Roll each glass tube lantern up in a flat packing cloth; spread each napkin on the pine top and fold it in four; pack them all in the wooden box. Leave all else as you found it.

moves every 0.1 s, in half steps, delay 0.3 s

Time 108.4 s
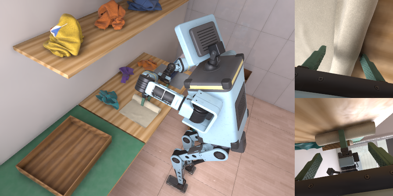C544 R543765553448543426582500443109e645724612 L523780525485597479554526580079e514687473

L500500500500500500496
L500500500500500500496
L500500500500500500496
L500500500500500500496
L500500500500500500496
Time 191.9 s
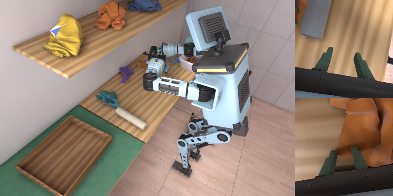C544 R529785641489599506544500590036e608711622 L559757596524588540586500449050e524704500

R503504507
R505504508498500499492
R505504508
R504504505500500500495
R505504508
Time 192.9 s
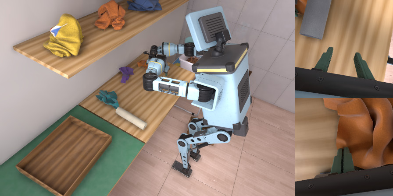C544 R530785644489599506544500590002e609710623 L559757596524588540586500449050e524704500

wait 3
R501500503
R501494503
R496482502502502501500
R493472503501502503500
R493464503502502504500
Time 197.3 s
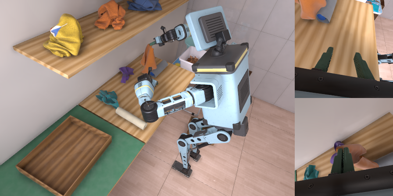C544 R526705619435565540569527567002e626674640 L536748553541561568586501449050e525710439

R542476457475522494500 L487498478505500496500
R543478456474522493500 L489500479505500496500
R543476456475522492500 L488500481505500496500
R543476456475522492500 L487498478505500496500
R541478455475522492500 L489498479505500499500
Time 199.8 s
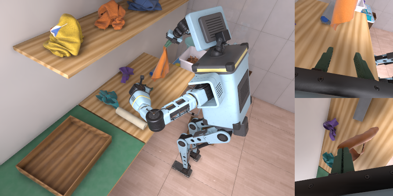C544 R551689588460588524591540504002e621660632 L527747537545547576586500449050e531709425

hold
hold
hold
hold
hold
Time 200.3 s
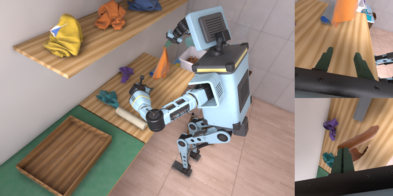C544 R551689588460588524591540504002e621660632 L527747537545547576586500449050e531709425

hold
hold
hold
hold
hold
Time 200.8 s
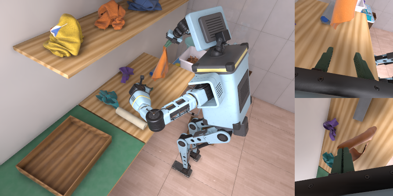C544 R551689588460588524591540504002e621660632 L527747537545547576586500449050e531709425

hold
hold
hold
hold
hold
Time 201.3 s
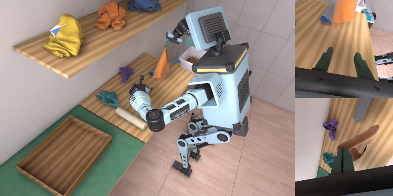C544 R551689588460588524591540504002e621660632 L527747537545547576586500449050e531709425

hold
hold
hold
hold
hold
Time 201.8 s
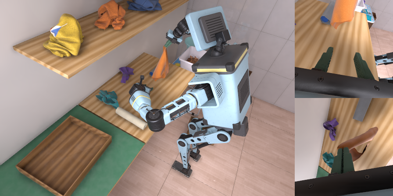C544 R551689588460588524591540504002e621660632 L527747537545547576586500449050e531709425

hold
hold
hold
hold
hold
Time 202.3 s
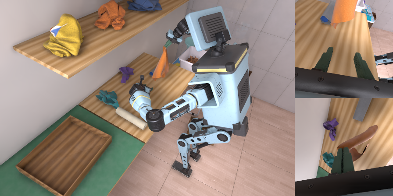C544 R551689588460588524591540504002e621660632 L527747537545547576586500449050e531709425

hold
hold
hold
R500500500497504501500 L502500501
R502500501496510502500 L503498502
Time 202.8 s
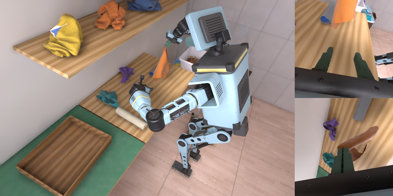C544 R551689588460588524591540504002e621660632 L527747537545547576586500449050e531709425

R502500501493516503500 L506498506503498499500
R504500500490522505500 L508496507503496499500
R504502500487528506500e509486501 L511494509503494499500
R504502500485532505500e511476497 L513492510503494499500
R504500500484534507500 L513494510504492498500
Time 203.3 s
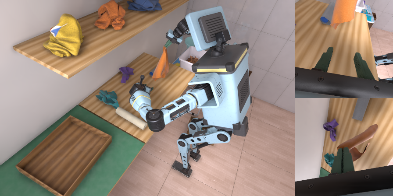C544 R552689588460588525591542497002e621661632 L527746538545547576586500449050e532709425

R506502501484534507500 L513494510504492498497
R506502501484534507500 L512494512503494499500
R503502502485532505500 L512494512503494499500
R504502500485534505500 L513494510504494498500
R504502500486534508500 L511494509504494498500
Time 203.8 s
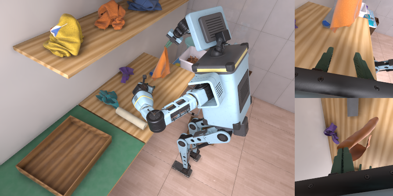C544 R553689588462589524582545465002e622658632 L531745540540544580589500455047e532709423

R504502500486534508500 L511494509503494499500
R506502501484534507500 L513494510503494499500
R506500501484534507500 L512494512503492499500
R504500500484532507500 L512494512503492499500
R504502500485532505500 L513492510503494499500
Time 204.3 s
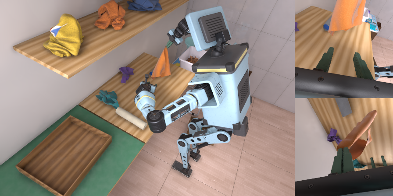C544 R554690588464590523563542435002e623659633 L534743543536541584592500460047e533709423

R504502500487534506500 L513494510504494498497
R504500500487534506500e506492501 L510494511504494498500
R506500501487534506500 L510496511503494499500
R506502501485534505500 L509494512503494499500
R505504503486534503500 L511494513503494499500
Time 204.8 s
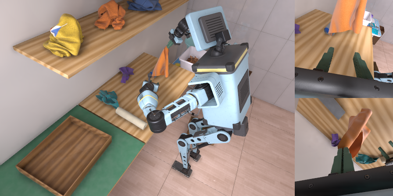C544 R556690588465591522534534412002e624659633 L538741546531538587594500467044e533709423

R503502502488536504500 L510494515503494499500
R504500500488534504500 L508494514503494499500
R505500499488534504500 L509494512503494499500e492490509
R506502501486536503500 L509492512503494499500
R506502501486536503500 L511494513503496499500
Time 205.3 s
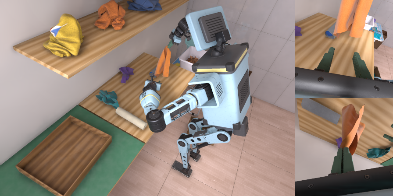C544 R557690589468592521505524403002e624659634 L540740549527535590596500471044e532709424

R505502503488534504500 L511496513503496499497
R506500501488534504500 L508494514503494499500
R506500501488536504500 L508492514503494499500
R504500500487536506500 L509494512503494499500
R504502500487534506500 L509494512503494499500e494498510
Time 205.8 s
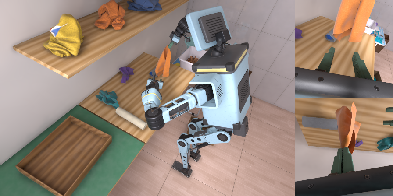C544 R558691589470593520472512405002e624659634 L543738553523533592597500476041e530707426

R504502500486534503500 L511494513503494499500e498514508
R506502501486534503500 L509494512504494500500
R504500500489532503500 L507496511503494499500
R504500500491526504500 L505494510503496499500
R503502499493518503500 L503496507503498499500
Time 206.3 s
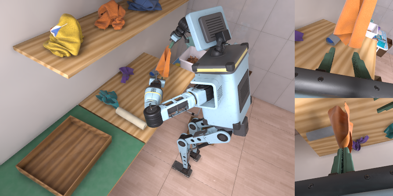C544 R560691589472594518442499418002e625659635 L545736556518530594598500481041e528706429

R502500501495512501500 L501498505
R500500500 L501500503500498500500
hold
hold
hold
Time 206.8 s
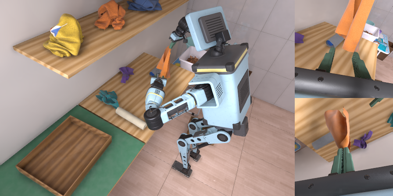C544 R561691589473595516426491433002e626660635 L547735559516528595599500484041e529713430

hold
hold
hold
hold
hold
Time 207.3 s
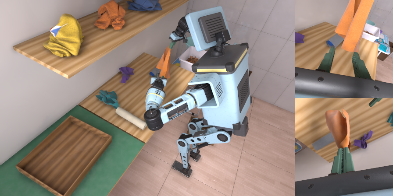C544 R561691589474595516426490433002e626660635 L547735559515528595599500485041e530714430

hold
hold
hold
hold
hold
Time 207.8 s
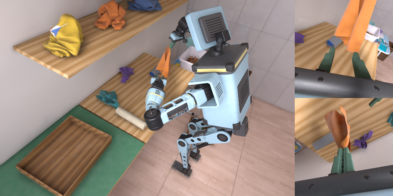C544 R561691589474595516426490433002e626660635 L547735559515528595599500485041e530714430

hold
hold
hold
hold
hold
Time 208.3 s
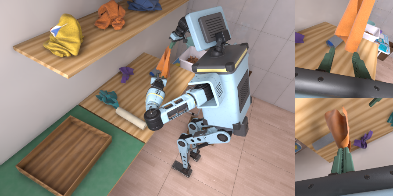C544 R561691589474595516426490433002e626660635 L547735559515528595599500485041e530714430

hold
hold
hold
hold
hold
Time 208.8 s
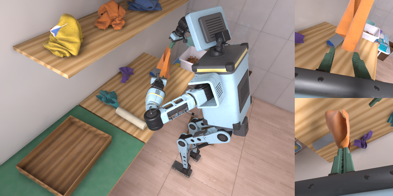C544 R561691589474595516426490433002e626660635 L547735559515528595599500485041e530714430

hold
hold
hold
hold
hold
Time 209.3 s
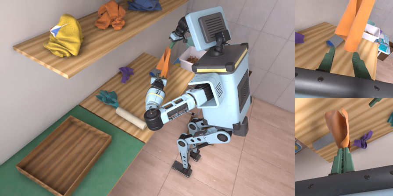C544 R561691589474595516426490433002e626660635 L547735559515528595599500485041e530714430

hold
hold
hold
hold
hold
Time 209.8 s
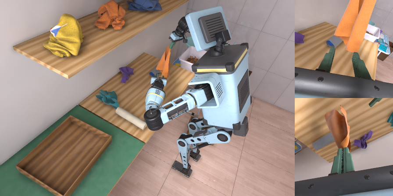C544 R561691589474595516426490433002e626660635 L547735559515528595599500485041e530714430

hold
hold
hold
hold
hold
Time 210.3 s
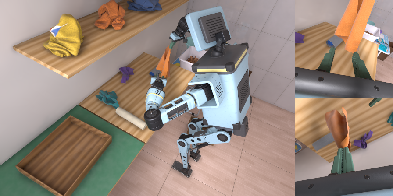C544 R561691589474595516426490433002e626660635 L547735559515528595599500485041e530714430

hold
hold
hold
hold
hold
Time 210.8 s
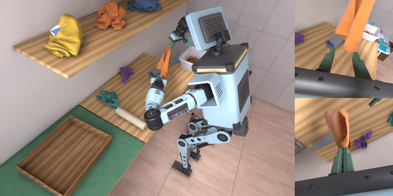C544 R561691589474595516426490433002e626660635 L547735559515528595599500485041e530714430

hold
hold
hold
hold
hold
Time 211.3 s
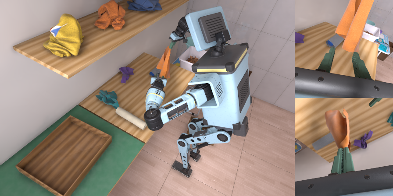C544 R561691589474595516426490433002e626660635 L547735559515528595599500485041e530714430

hold
hold
hold
hold
hold
